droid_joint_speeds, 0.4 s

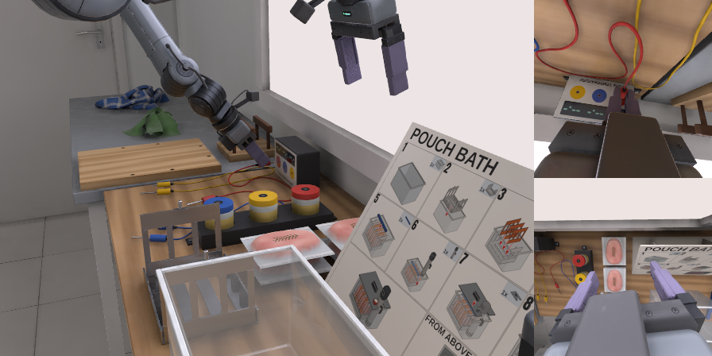R joints -32 4 -4 134 1 -86 4, 305 -235 1128, 28 0 -96, 0 -100 0, 94. L joints 8 36 -73 68 18 -19 -120, 377 251 852, 61 -11 -79, 18 98 0, 11. Torso joints 747. Base. Camera -232 -859 1274, 46 82 -35, 87 -50 -2

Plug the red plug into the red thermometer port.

[0.00, 0.00, 0.00, 0.00, 0.00, 0.00, 0.00, 0.00, 0.04, 0.00, 0.01, -0.01, -0.07, -0.01, 0.01, 1.00, 0.000, 0.000, 0.000, 0.000]
